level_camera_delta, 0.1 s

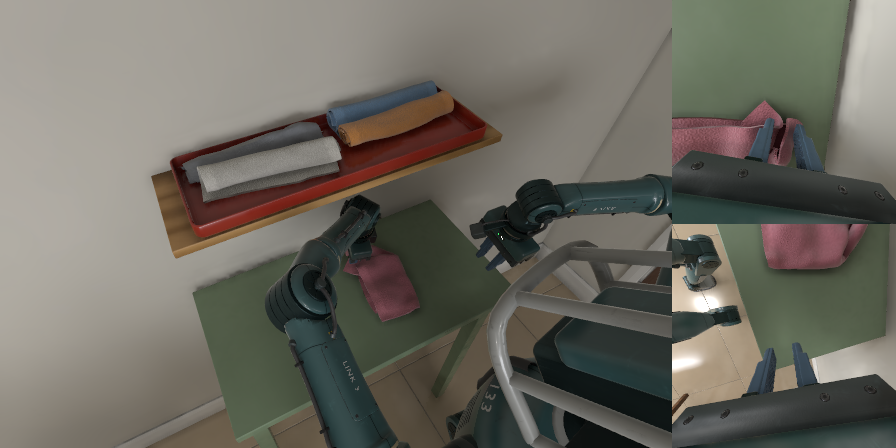R 320 690 511, -12 98 14, -43 -18 89, 24. L 31 799 613, -9 97 23, -19 -24 95, 28. Base. Camera 836, -1 75 67, 100 1 0

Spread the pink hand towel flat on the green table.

R486506494499502501500 L499497501500500500500 B500500500
